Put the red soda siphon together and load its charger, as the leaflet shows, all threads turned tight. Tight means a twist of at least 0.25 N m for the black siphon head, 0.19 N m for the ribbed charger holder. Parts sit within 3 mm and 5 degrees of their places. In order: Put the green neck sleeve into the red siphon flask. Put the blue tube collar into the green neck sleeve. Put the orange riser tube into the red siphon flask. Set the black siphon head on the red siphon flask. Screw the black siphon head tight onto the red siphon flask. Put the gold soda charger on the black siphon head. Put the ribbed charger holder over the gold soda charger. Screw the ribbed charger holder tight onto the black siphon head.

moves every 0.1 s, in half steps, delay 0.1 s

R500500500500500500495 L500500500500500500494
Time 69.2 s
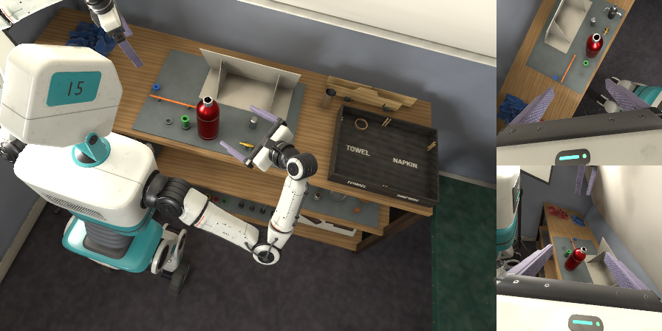C563 R516712389441543569560465572128e542748306 L432706452526596511538500407128e352659407

R503518502499506502500 L515504496501504496500
R510544507495514504487 L541508490502510489483
R519572511490522508500 L569514482504518483500e504512522
R524592514488528511480 L590516475508524478478e506520533
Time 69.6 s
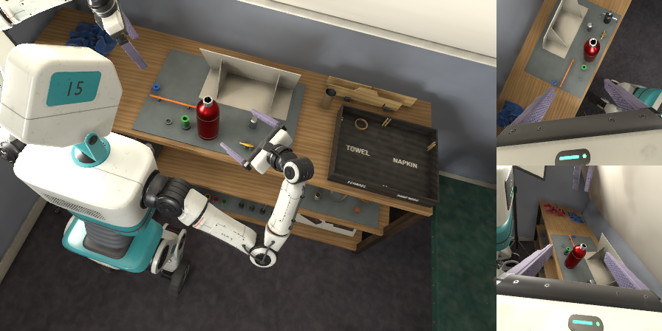C563 R517719390446543572565468569122e541752305 L438707450532594510533499405112e352659407

R526604515488532511500 L600518472507526476500e511520534
R526606515486534510492 L601518470508528474489e517516529
R527606514486534510500 L602518468508528474500e522516528
R527608514486534510492 L602516468507528473489e527520528
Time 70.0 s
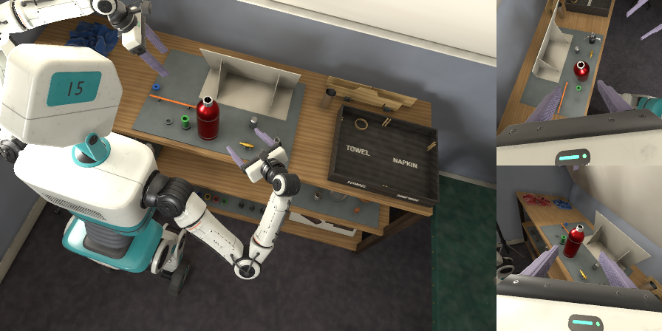C563 R523741393460547579583481553100e530767299 L459711444549587507513501401089e355663414

R527608514485534511500 L604516470507528473500e533524530
R525608513485534511490 L601518470507528473491e538528533
R525604513486532510500 L598516471507526473500
R525600510487532508500 L593514472507524476495
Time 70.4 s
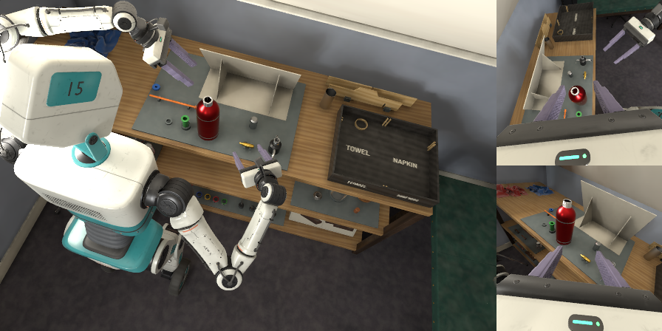C563 R529768397479553582596494529082e512778290 L484716436567574498490506401069e365670422

R519582508490526508500 L578512476506520480500
R514558505491518506500 L556510483504516483500
R508532503495510504500 L530504492
R503512502 L509500497501502496500
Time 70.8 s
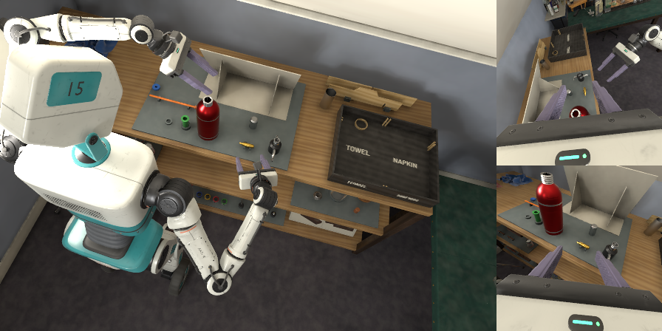C563 R532781398488557581599500515082e506780288 L496718432574566492480511403064e371675427

R501502498 L501500498
hold
hold
hold
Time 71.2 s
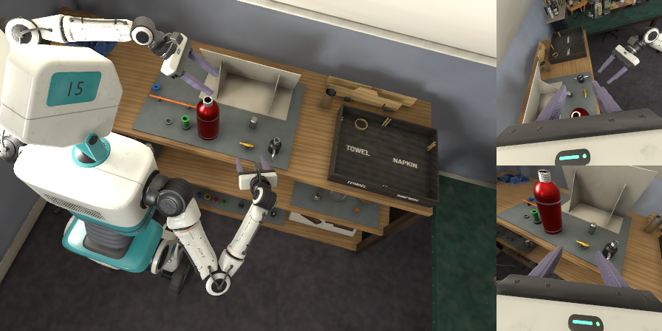C563 R533782398488557581599500514082e505780288 L497718432575566492480511403064e372676427

B499500499
B491500493
B477500482
B462501470
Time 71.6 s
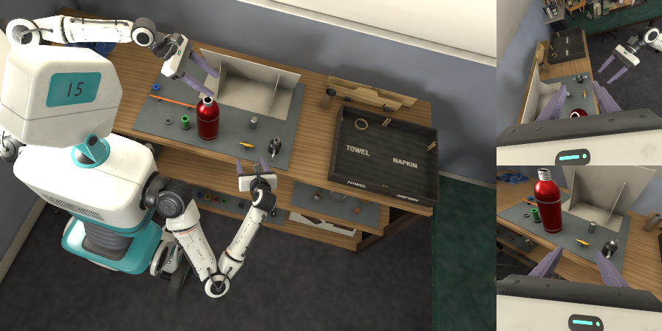C563 R533782394489557581599500513082e505780286 L497718429575566490478511403064e372676426

R500498493 B451502462
R501498496500502500500 L499498494 B444502457
B443502456
B446502458
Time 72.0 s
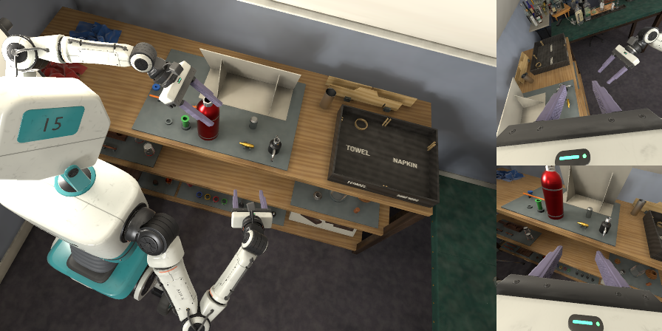C563 R531782358500557582600500500082e491780257 L499718397573566482467511406064e375676411

B454502464
B466501472
B480501484
R501502506 L503502507 B495500493
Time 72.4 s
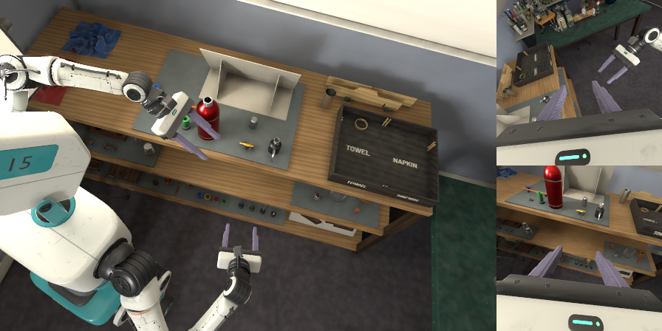C563 R525782328508557582599500490082e474780230 L498718370571566475458512410064e375676396

B504500493
B510500485
B513500475
B516499466
